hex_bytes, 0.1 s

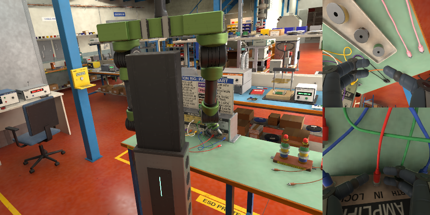R 330 809 1548, 3 97 25, -87 -10 49, 27, tips 0 -23 130, 12 22 131, -12 21 131. L -90 727 1561, -3 96 28, -99 0 -11, 27, tips 0 22 129, 12 -21 131, -12 -22 131. Base. Camera 838, -3 33 94, 100 9 0

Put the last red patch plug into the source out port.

7FD8047BC800800800C9F800800800800800800800800800800800800800800800C98800800800800800800800800800800800800
